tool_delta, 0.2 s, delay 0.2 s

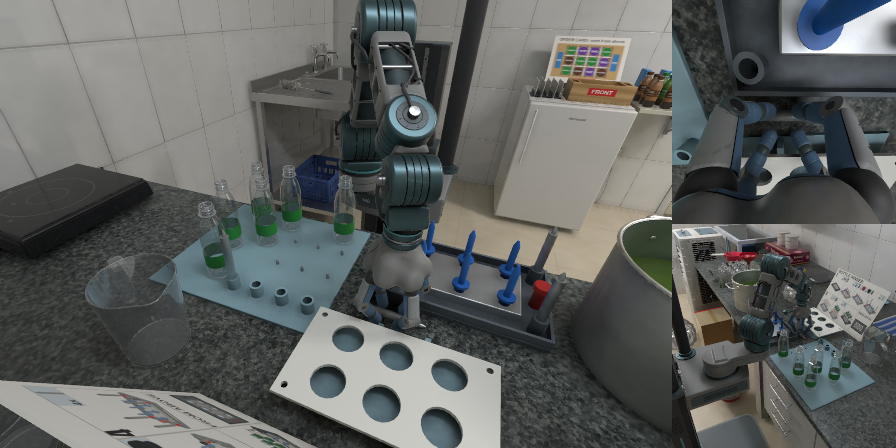R 104 459 417, 0 100 0, 35 0 -94, 36, tips 0 -28 157, 27 0 158, 0 27 158, -28 0 158. Base. Camera 484, 1 55 84, 100 -1 0

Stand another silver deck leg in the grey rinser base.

R501499501500500500501t500500500i500500500m500500500r500500500 B500500500
